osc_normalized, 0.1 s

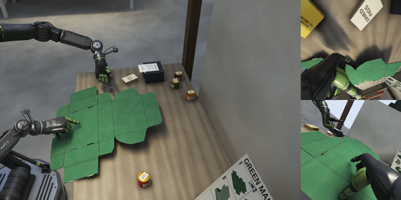R 415 40 15, 35 32 -88, 84 32 45, 72, tips 16 -17 121, 21 101 126, 5 40 64, -9 37 59, -21 38 54. L 588 305 103, 40 -91 -4, 7 -2 100, 72, tips 15 16 122, 21 -101 126, 6 -40 64, -9 -38 58, -21 -37 55. Base. Camera 824 -827 989, -1 75 -67, 100 2 1

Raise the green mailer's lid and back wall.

[0.000, 0.000, 0.000, 0.000, 0.000, 0.000, -0.52, 0.000, 0.000, 0.000, 0.000, 0.000, 0.000, 0.000, 0.000, 0.000, 0.000, 0.000, 0.000, 0.000, 0.000, 0.000, 0.029, -0.065, -0.016, -0.001, 0.000, -0.007, -0.49, 0.000, 0.000, 0.000, 0.000, 0.000, 0.000, 0.000, 0.000, 0.000, 0.000, 0.000, 0.000, 0.000, 0.000, 0.000, 0.000, 0.000, 0.000]
